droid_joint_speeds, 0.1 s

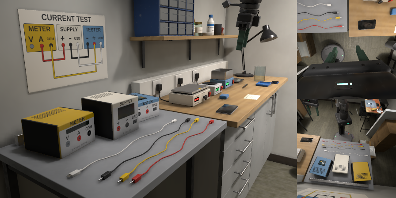R joints 45 18 81 -3 70 -26, 343 -390 330, 10 -16 -98, -33 -94 12, 60. Torso joints 496. Camera 477 668 369, 21 -95 -24, -98 -22 -2

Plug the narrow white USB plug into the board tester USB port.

[-0.37, -0.03, 0.12, -0.38, -0.51, 1.35, 0.63, 0.000]
